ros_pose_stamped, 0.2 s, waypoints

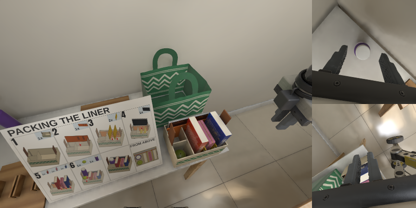R 308 -341 270, -1 -17 -98, -100 5 0, 15. L 440 694 221, 23 25 -94, 74 -67 0, 64. Base. Head 0 50. Camera 117 0 574, 64 0 -77, 0 -100 0
right_pose: {position: {x: 0.3080, y: -0.3410, z: 0.2698}, orientation: {x: 0.687, y: -0.722, z: 0.060, w: 0.063}}
right_gripper: {position: 0.0146}
left_pose: {position: {x: 0.4396, y: 0.6939, z: 0.2212}, orientation: {x: -0.900, y: -0.400, z: -0.159, w: 0.068}}
left_gripper: {position: 0.0644}
base: {forward: 0.0000, left: 0.0000, turn_left: 0.000}
head: {pan: 0.000, tilt: 0.872}

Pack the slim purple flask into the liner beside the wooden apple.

right_pose: {position: {x: 0.3081, y: -0.3409, z: 0.2698}, orientation: {x: 0.687, y: -0.722, z: 0.060, w: 0.063}}
left_pose: {position: {x: 0.4406, y: 0.6918, z: 0.2092}, orientation: {x: -0.898, y: -0.403, z: -0.160, w: 0.073}}
left_gripper: {position: 0.0584}
base: {forward: -0.0001, left: 0.0000, turn_left: 0.000}
